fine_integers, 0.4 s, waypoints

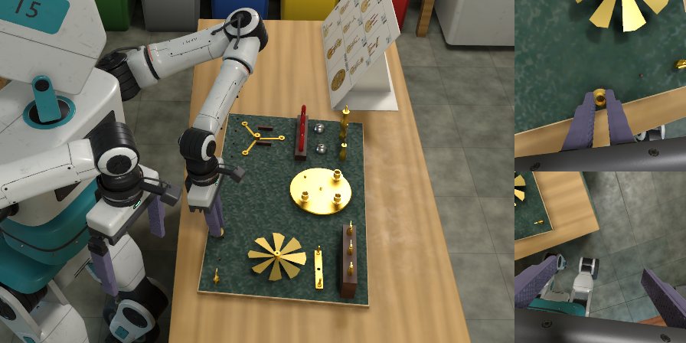R 398 -188 1197, 0 0 -100, 0 -100 0, 128. L 361 143 904, 14 4 -99, 25 -97 0, 17. Base. Camera 888 -716 2137, -31 62 -72, 88 47 2
39809,-18754,119707,-31395,23,-20,12800,36135,14297,90369,-30887,-3934,-2204,1681,0,0,0

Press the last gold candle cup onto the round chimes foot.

39810,-18748,119707,-31397,23,-20,12800,36579,15240,92670,-30866,-4067,-2202,38,0,0,3
